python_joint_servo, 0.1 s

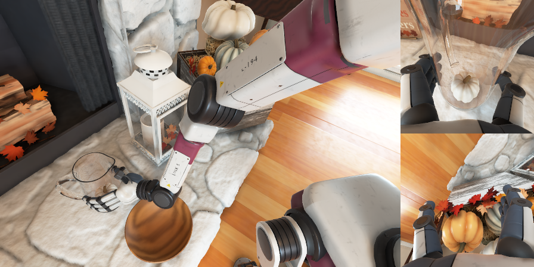R joints 164 -11 32 93 -33 -39 -36, 637 9 693, 0 0 -100, 0 100 0, 126, tips 0 -75 145, 23 74 147, 0 74 147, -23 74 147. L joints 78 16 -11 50 53 61 112, 445 652 338, 39 87 -31, 91 -41 0, 106, tips 0 63 146, 23 -59 147, 0 -61 147, -23 -63 147. Torso joints 9. Camera 92 468 962, 64 -22 -74, -20 -97 11
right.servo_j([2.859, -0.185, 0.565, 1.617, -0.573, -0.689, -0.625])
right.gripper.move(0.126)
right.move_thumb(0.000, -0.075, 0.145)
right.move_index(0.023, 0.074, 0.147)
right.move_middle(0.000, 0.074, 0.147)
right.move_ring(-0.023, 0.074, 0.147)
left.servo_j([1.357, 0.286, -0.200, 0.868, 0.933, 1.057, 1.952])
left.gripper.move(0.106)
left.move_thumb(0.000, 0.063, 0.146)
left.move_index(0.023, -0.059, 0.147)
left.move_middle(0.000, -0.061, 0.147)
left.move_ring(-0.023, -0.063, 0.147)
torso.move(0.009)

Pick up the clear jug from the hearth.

right.servo_j([2.860, -0.185, 0.565, 1.618, -0.573, -0.688, -0.625])
left.servo_j([1.368, 0.285, -0.204, 0.887, 0.928, 1.062, 1.961])
left.gripper.move(0.091)
left.move_thumb(0.000, 0.039, 0.148)
left.move_index(0.023, -0.049, 0.148)
left.move_middle(0.000, -0.048, 0.149)
left.move_ring(-0.023, -0.048, 0.149)
